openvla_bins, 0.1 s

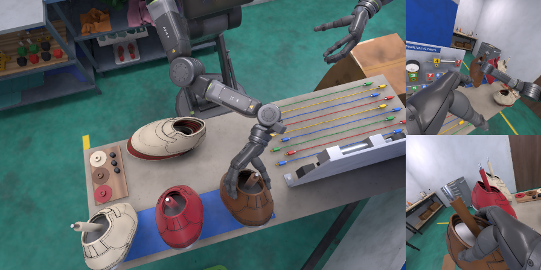R 139 160 721, 22 97 9, -97 23 -11, 89, tips 19 -5 124, 22 96 125, 5 100 125, -12 105 122, -27 109 99. L 378 -293 776, -83 30 47, -7 -89 45, 96, tips 16 12 123, 21 -102 125, 3 -106 126, -13 -107 122, -27 -102 104. Base. Camera 993, -2 -38 -92

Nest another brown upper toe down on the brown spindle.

128 128 128 128 128 128 255 127 123 126 128 133 126 128 133 125 128 132 125 127 130 126 128 128 128 128 128 128 255 128 128 128 128 128 128 128 128 128 128 128 128 128 128 128 128 128 128
